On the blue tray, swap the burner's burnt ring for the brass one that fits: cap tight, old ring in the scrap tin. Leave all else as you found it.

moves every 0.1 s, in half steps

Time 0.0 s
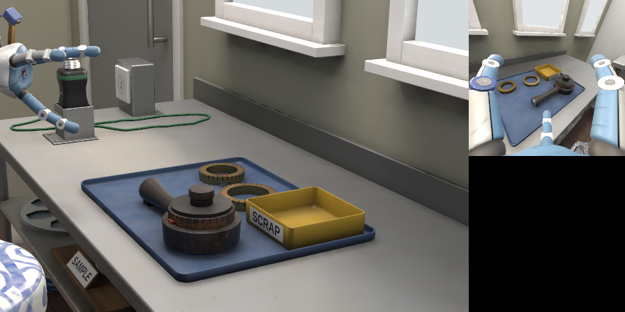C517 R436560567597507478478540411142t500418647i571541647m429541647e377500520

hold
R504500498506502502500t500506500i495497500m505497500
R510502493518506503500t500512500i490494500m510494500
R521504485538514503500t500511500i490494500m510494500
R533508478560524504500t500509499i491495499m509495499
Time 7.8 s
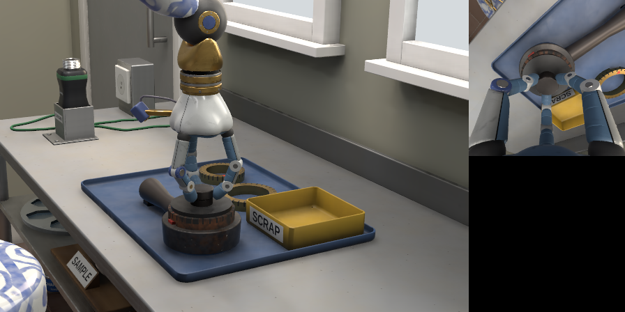C517 R489593525500600500553500585030t500478645i520513646m480511646e426487497

R502496500500388500500e505498488
R500496500500388500500
R500496500500388500500
R500496500500386500500
R500496500500388498500
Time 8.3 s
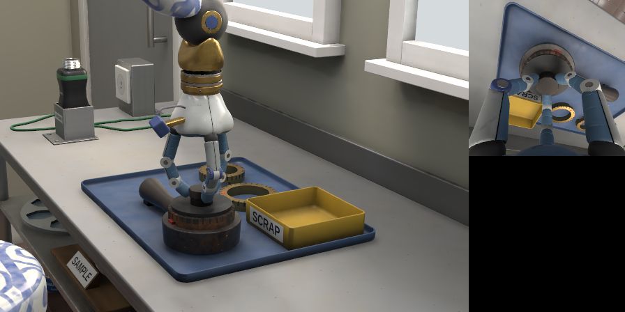C517 R489593525500600500454500589030t500478645i520512646m480512646e428486494

R500496500500388498500
R500496500500388500500
R500496500498390500500
R500496500500402498500
R500496500500418500500t500523488i471481480m531483479
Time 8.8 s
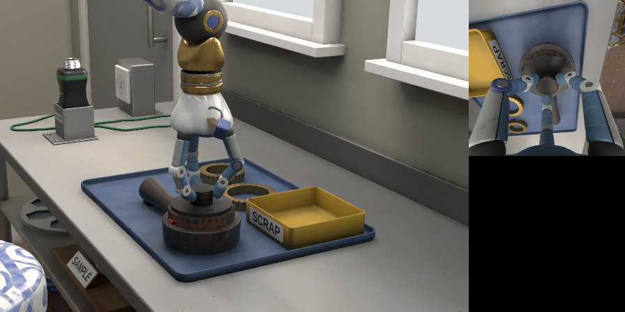C517 R489593525500600500401500510030t500478645i520512646m480512646e430486490

R500496500500442500500t500508497i489493495m512494495
R500496500500468500500t500499500i500500501m500500501
R500498498500506498500t500499500i501500500m499501500
R500498500500542500500t500499499i501500499m499501499e493500511
R500500500500576500500t500498499i501501499m499501499
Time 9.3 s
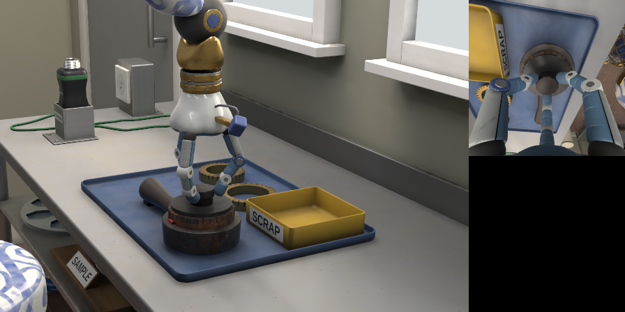C517 R489593525500600500400500496035t500475646i522513647m478514647e430486490

R500500500500600500500t500495500i504503500m495502500
R500500500500610500500t500494501i505503500m495502500
R500500500500612500500t500496501
R500500500500612500500
R500500500502612500500i501500500
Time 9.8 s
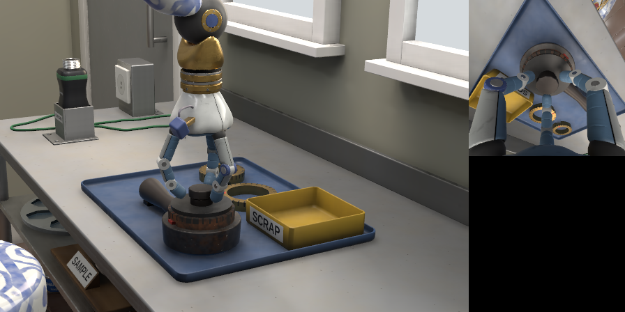C517 R489593525500600500441500581046t500469646i527516646m473515646e428486493

R500500500502612500500
R498500500500612502500t500499500e489502521
R498500500500612502500
R500500500500612500500
R500500498500612500500
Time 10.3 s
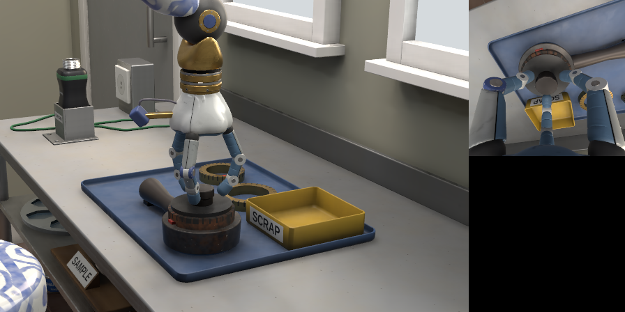C517 R489593525500600500540500592047t500468646i528516646m473516646e426486497

R500500500500612500500
R500500500500612500500
R500500500500612500500e488506523
R500500500502612500500
R500498502502612500500
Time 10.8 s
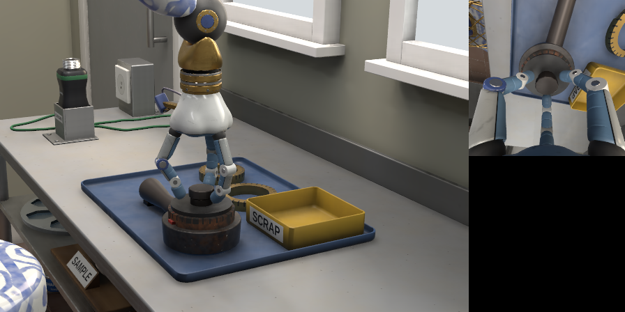C517 R489593525500600500599500512047t500468646i528516646m473516646e423488502

R500500498500612502500
R500500500500612502500e486512531
R500500500500612500500
R500500500500612500500
R500500500500612500500
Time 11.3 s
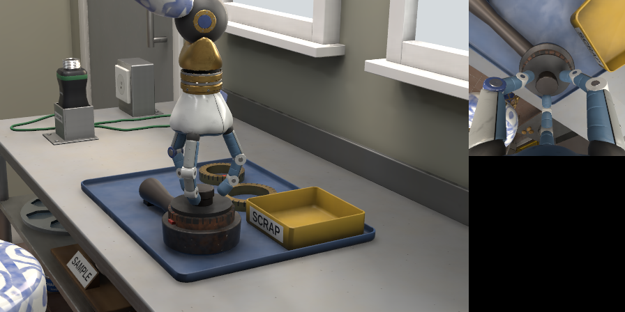C517 R489593525500600500569500427047t500468646i528516646m473516646e419490509

R500500500500612500500
R498500500500612500500e481522539
R500500500500610500500
R500500500500598500500
R500500500500580500500t500502500i498499500m502499500
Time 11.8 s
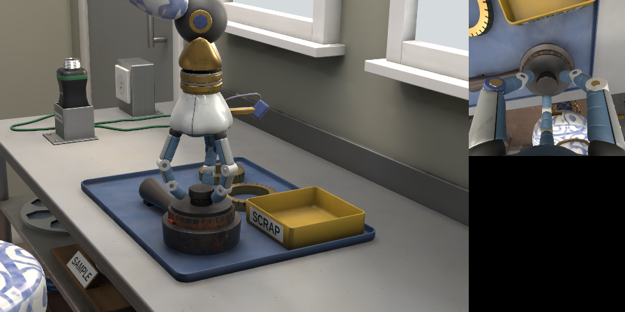C517 R489593525500600500474500403047t500468646i528516646m473516646e415496519

R500500500500556500500t500504500i496498500m504498500
R500500500500536500500t500504500m504498500
R500500498500518500500t500504500i496498500m504498500
Rt500504500i497498500m504498500
R500500500t500504500i497498500m504498500
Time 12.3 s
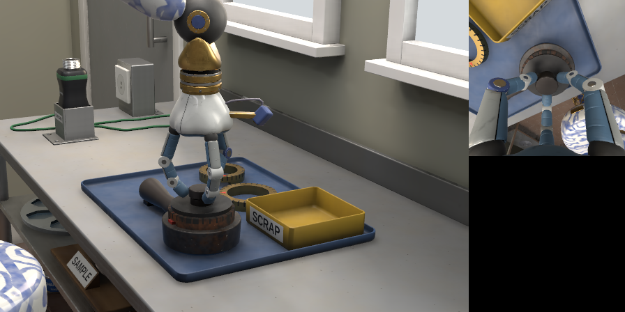C517 R489593525500600500440500420036t500474646i523513646m478513646e414498522

Rt500499500i497498500m504498500
R500500500500496500500t500501500i499499500m501499500
R500500500500478500500t500513495i484491493m516490492
R500500500500454500500t500526488i470483481m530482480
R500500500500424500500t500532481i462477470m539479469
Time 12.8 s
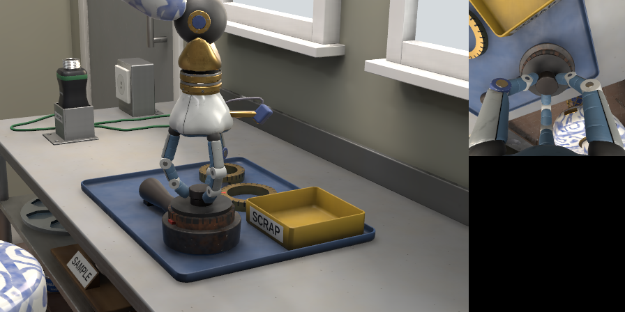C517 R489593525500600500454500411031t500477646i520513646m479510646e415496520

R500498500500400500500i464477471
R500498500500388500500i465477471
R500498500500388500500e514480467
R500498500500388500500i465476471m539481470
R500498500500388500500
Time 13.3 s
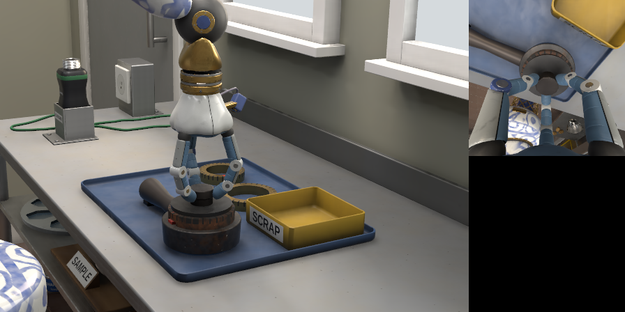C517 R489593525500600500539500408030t500478645i519513646m479510646e419491511

R502496500500388500500
R502496500500386500500
R502496500502388500500
R502498500502388500500
R502496500500388500500e509494479
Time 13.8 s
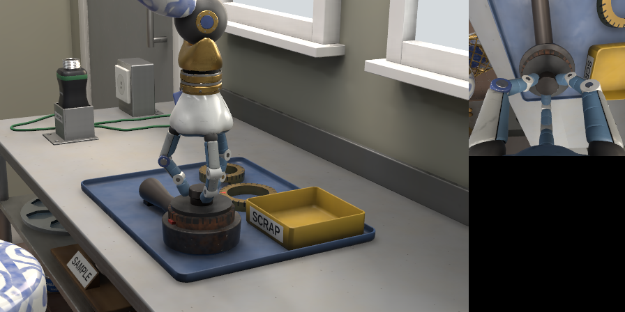C517 R489593525500600500600500497030t500478645i519513646m479510646e423488502

R502496500500388500500t500529483m539482470
R502496500500386500500
R502496500500388500500
R500496500500388500500
R500496500500388500500
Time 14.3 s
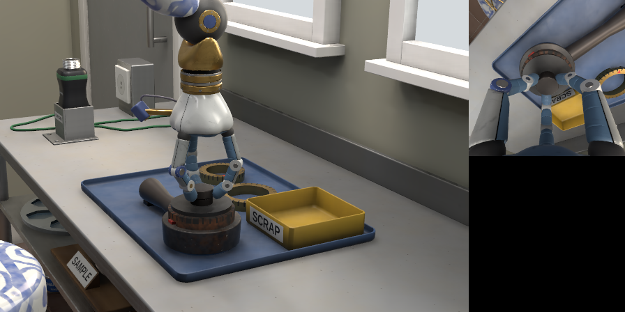C517 R489593525500600500553500585030t500478645i520513646m480511646e426487497

R500496500500388500500
R500496500500388500500
R500496500500388500500i465476471m539483470e505498490
R500496500500386500500
R500496500500386498500
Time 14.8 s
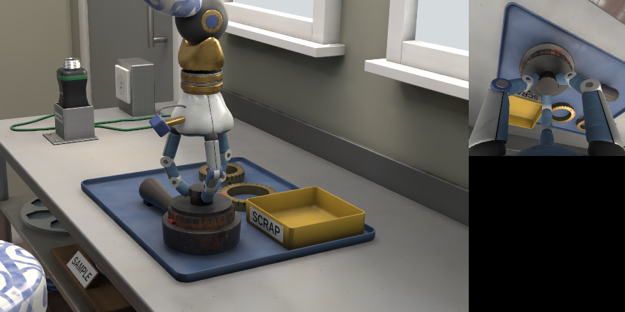C517 R489593525500600500454500589030t500478645i520513646m480511646e428486494

R500496500500388498500
R500496500500388500500
R500496500500390500500
R500496500500402500500
R500496498500420498500t500523488i472480480m531485480
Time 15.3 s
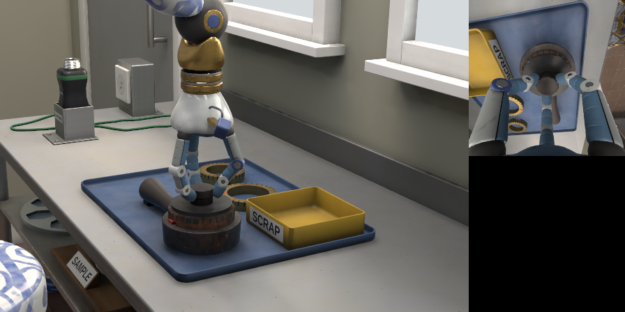C517 R489593525500600500400500510030t500478645i520513646m480511646e430486490

R500496498500444498500t500508497i489493495m512495495
R500496498500468500500t500499500i500500501m500500501
R500496498500504500500t500499500i501500500m499501500
R500498500500540500500t500499499i501500499
R500500500500576500500t500498499i502500499m500501499e491500515
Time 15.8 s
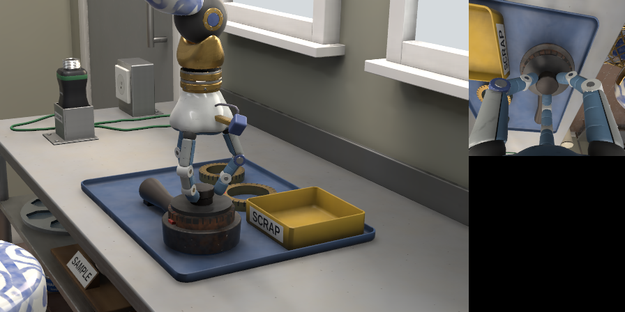C517 R489593525500600500400500496035t500475646i522514646m478513647e430486489

R500500500500600500500t500495500i504503500m496502499
R500500500500610500500t500494501i505503501m494502500
R500500500502612500500t500496501i504502500m495502500
R500500500502612500500i502500500m498501500
R498500500500612502500
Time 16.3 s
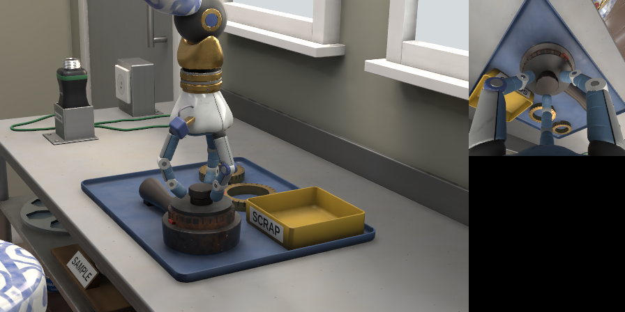C517 R489593525500600500433500574046t500469646i527516646m473515646e428486493

R500500500500612502500
R500500500500614500500
R500500500500614500500e487502519
R500500500500612500500t500499500
R500500500500612500500
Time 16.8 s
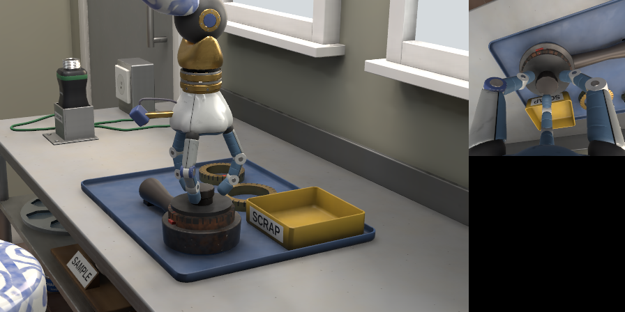C517 R489593525500600500540500592046t500469646i527516646m473516646e426486497

R500498498500612500500
R500500500502612502500
R500500500502612502500e488506523
R500500500500612500500
R498500500500612500500
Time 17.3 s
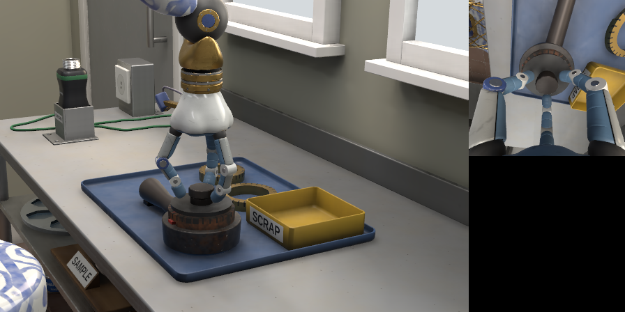C517 R489593525500600500599500512047t500468646i527516646m473516646e423488502

R500500500500612500500
R500500500500612500500
R500500500500612500500
R500500498500612500500e484514533
R500500500500612500500
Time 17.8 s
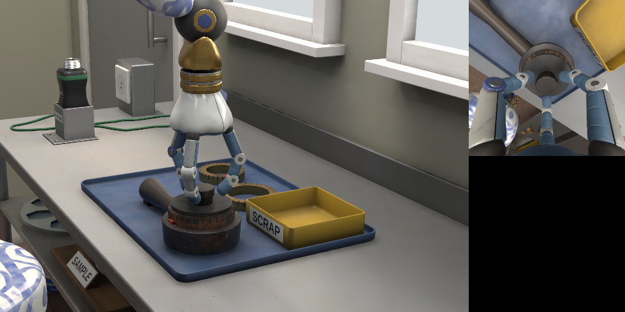C517 R489593525500600500569500427047t500468646i527516646m473516646e419490509

R500500500500612500500
R500500500500612500500
R500500500500610500500
R500500500500596500500
R500500500500580500500t500502500i498499500m502499500e488522533
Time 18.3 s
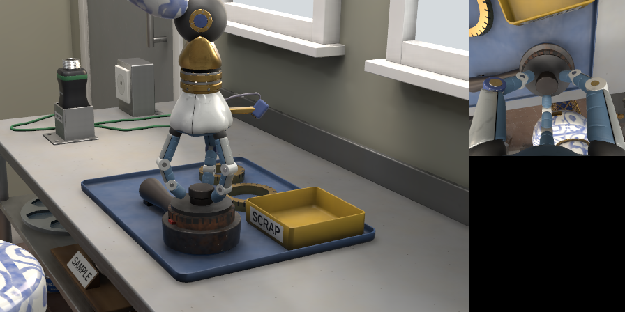C517 R489593525500600500467500406047t500468646i527516646m473516646e415495518

R500500500500558500500t500504500i496498500m504498500
R500500500500536500500
R500500500500516500500t500504500i496498500m504498500
Rt500504500i496498500m504498500
R500500500500500500500t500504500i496498500m504498500
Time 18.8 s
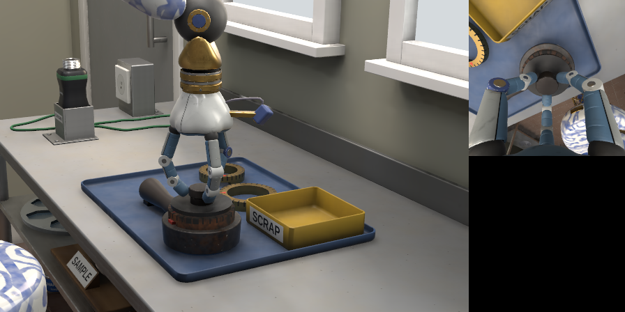C517 R489593525500600500440500420036t500474646i522513646m478513646e414498522

Rt500504500i501500500m501499500
R500500500500496500500t500506498i492495497m508495497
R500500500500478500500t500518492i476486487m524486487
R500500498500454500500t500522488i470483481m529483481
R500498500500424500500i472483482
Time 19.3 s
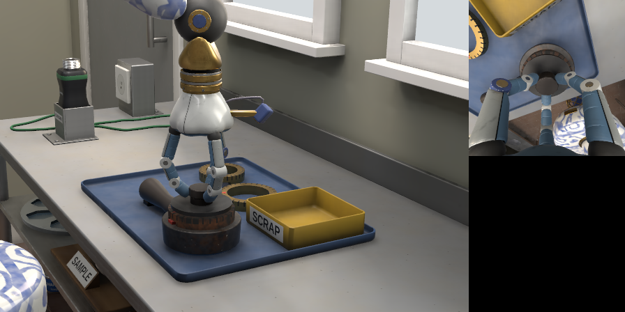C517 R489593525500600500454500411031t500477646i520512646m479511646e415496520

R500498500500400500500t500522489m529485482
R500498500500390500500t500524487i470481479m533484478
R500498500500388500500t500527485i467480475m536482474
R500498498500386500500t500530482i464478471m538480470e514484467
R500498498500386500500
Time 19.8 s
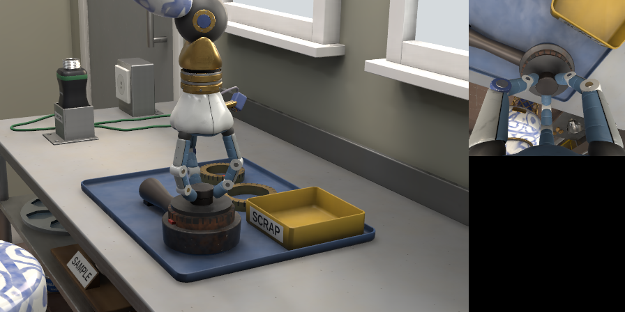C517 R489593525500600500539500408030t500477645i520512646m479511646e419491510

R500498498500388500500m538480471
R500496498500388500500t500529483
R500496498500388500500
R500498500500388500500
R502496500500388500500
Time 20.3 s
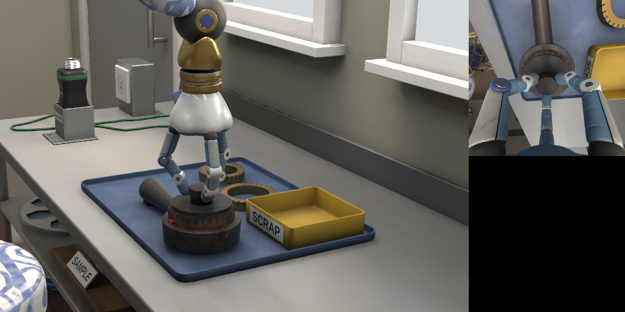C517 R489593525500600500600500497030t500478645i520512646m479511646e423488502

R502496500500388500500
R502496500500388500500e509494485
R502496500500388500500
R502496500500386500500
R502496500500388500500
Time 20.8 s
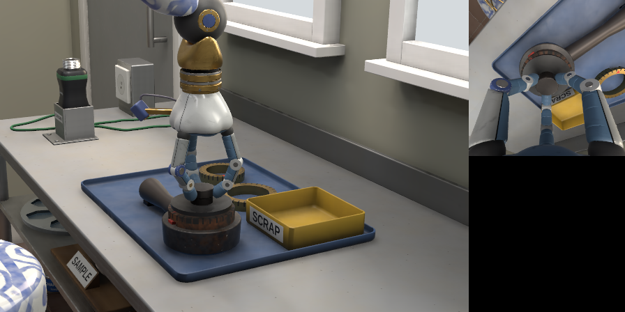C517 R489593525500600500553500585030t500477645i520512646m480511646e426486497

R502496500500388500500
R502496500500388500500
R502496500500388500500
R502496500500388498500
R500496500500386498500
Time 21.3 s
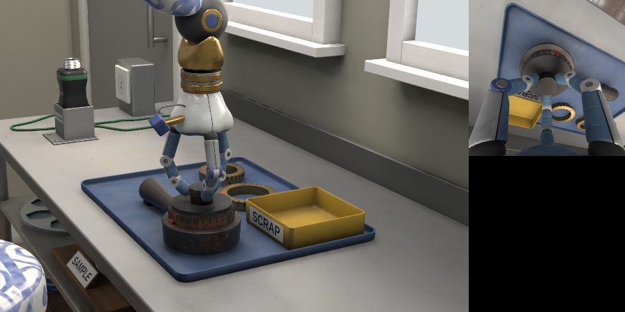C517 R489593525500600500454500589030t500478645i520512646m480511646e428486493

R500496500500386500500e503500492
R500496500500388500500m538481471
R500496500500390500500
R500496500500402500500
R500496500500420498500t500523488i471483481m531485480
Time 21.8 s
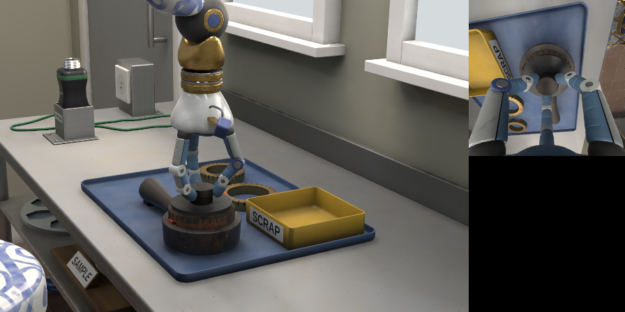C517 R489593525499600500402500518030t500478645i520512646m480512646e430486490

R500496500500444498500t500508497i489493495m512494495
R500496500500468500500t500499500i500500501m499500500
R500496500500504500500t500499500i501500500
R500498500500540500500t500499500i501500500m499501500
R500500500500576500500t500498499i501500499
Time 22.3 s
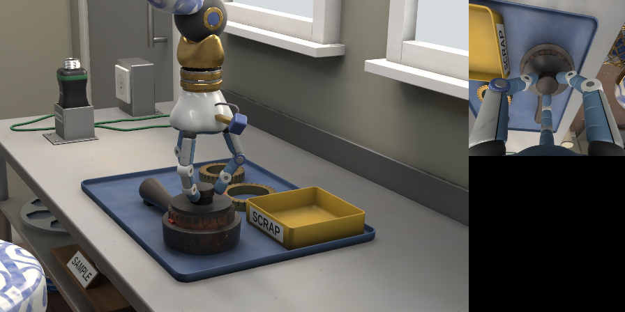C517 R489592525500600500400500496035t500475646i522513647m477513646e430485490

R500500500502600500500t500495500i504503499m496502500
R500500500502610500500t500494501i505503500m496503500
R500500500500612500500t500496501
R500500500500612502500m498501500e489502519
R498500500500612502500t500499500
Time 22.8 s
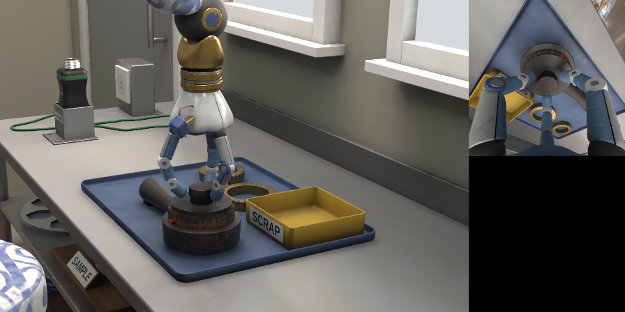C517 R489592525500600500441500581046t500469646i527516646m473516646e428486493

R498500500500612500500
R500500500500612500500
R500500500500612500500
R500500500500612500500
R500500500500612500500
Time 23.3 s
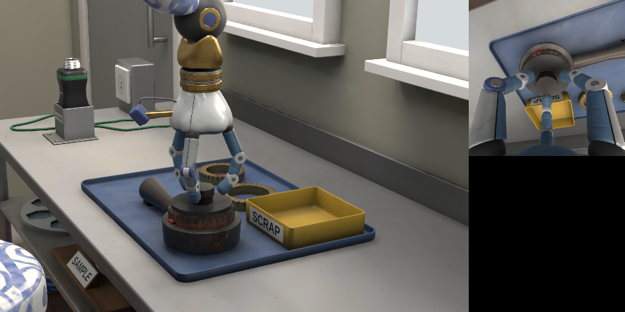C517 R489592525500600500530500596047t500469646i527516646m473515646e426486496

R500500500502614502500e489504521
R500500500502612502500
R500500500500612500500
R500500498500612500500
R500498500500612500500
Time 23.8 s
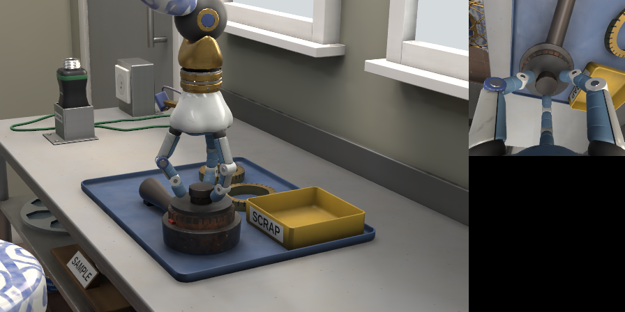C517 R489592525500600500597500523047t500469646i527516646m473515646e423487501

R500498500500612500500
R500500500500612500500e486510529
R500500500500612500500
R500500500500612500500
R500500500500612500500
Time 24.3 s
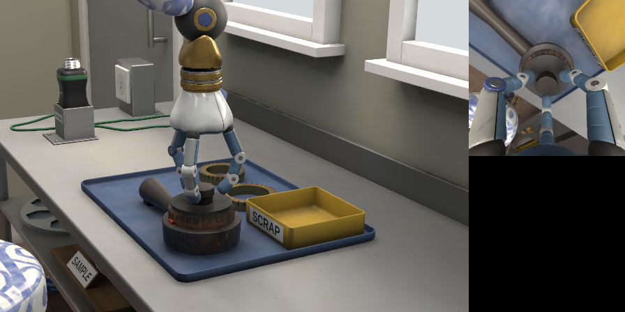C517 R489592525500600500561500421047t500469646i527516646m473515646e420490508

R500500500500612500500e482518535
R500500500500612500500
R500500500500610500500
R500500500500598500500
R500500500500580500500t500502500i498499500m502499500
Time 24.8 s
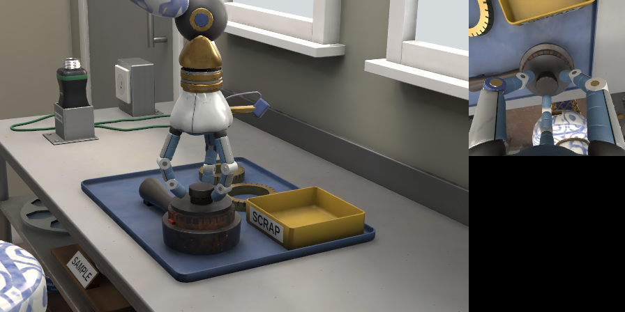C517 R489592525500600500467500406047t500469646i527516646m473515646e415495517

R498500500500556500500t500504500i496498500m504498500
R500500498500536500500m504498500
R500500500500518500500t500504500i496498500m504498500e497508512
R500500500t500504500i496498500m504498500
Rt500504500i496498500m504498500
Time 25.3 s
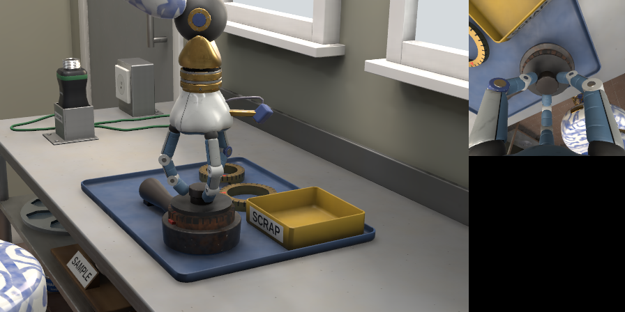C517 R489592525500600500440500420036t500474646i523513647m478513647e414497521

Rt500504500i501500500m504498500
R500500500500496500500t500507497i491494496m510495496
R500500500500476500500t500519491i475485486m525486486
R500500498500452500500t500523488i470483481m529483481
R500500498500424500500i472483482
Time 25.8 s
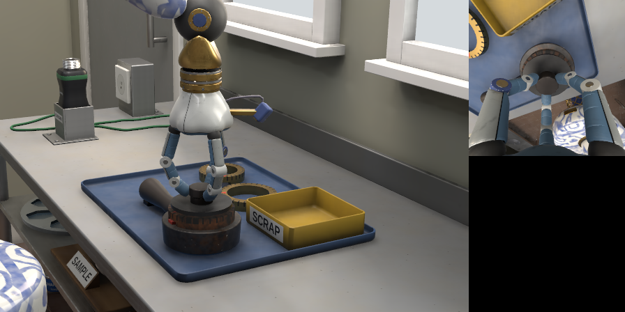C517 R489592525500600500455500411031t500477646i520512646m479511646e415496519

R500500500500402500500m529485481
R500498500500390500500i472483482m530486481
R500498500500388500500t500525486i469481478m533484477
R500498500500388500500t500528484i466479474m536482473
R502498500500386500500t500530482i464477471m538480470e514486471
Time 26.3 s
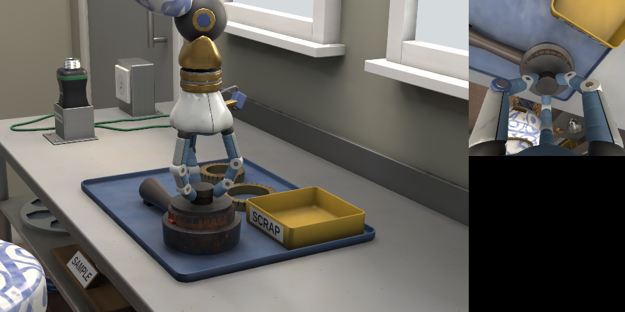C517 R489592525500600500539500408030t500477645i520513646m480511646e419490509

R502498500500386500500
R502498500500388500500m538481470
R502498500502388500500
R502498500500388500500
R502498500500388500500
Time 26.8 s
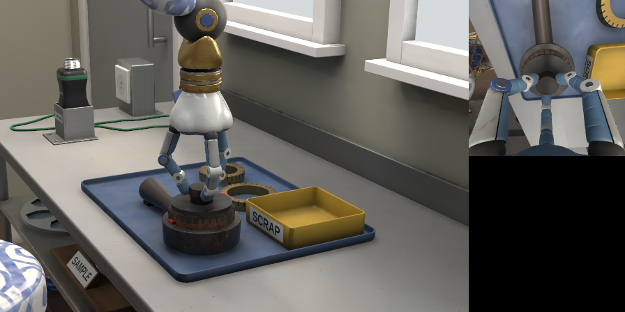C517 R489593525500600500600500497030t500478645i520512646m480511646e423487502

R502498500500388500500
R500498500500388500500e507496485
R500498500500388500500
R500498500500388500500
R500496500500388500500
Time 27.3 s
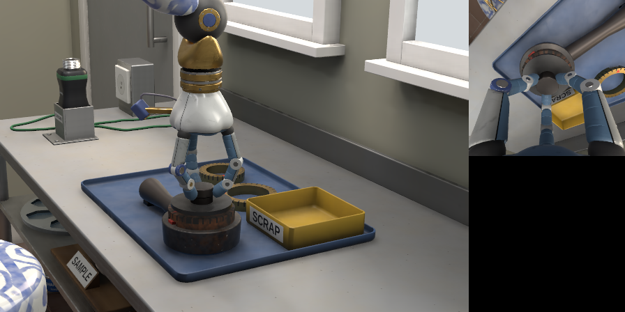C517 R489592525500600500553500585030t500478645i520512646m480511646e425486497

R500496500500386500500
R500498500500386500500
R500498500500388498500
R500496500500388498500
R500496500500388500500
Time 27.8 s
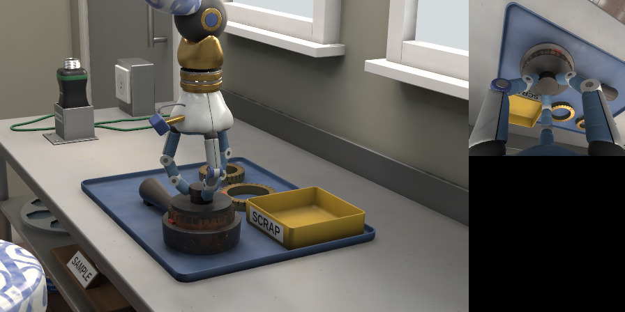C517 R489592525500600500454500589030t500478645i520512646m480511646e428486493

R500496500500388500500
R500496500500388498500e501500492
R500496500500390498500
R500496500500402498500
R500496500500418500500t500523488i471481480m531485480
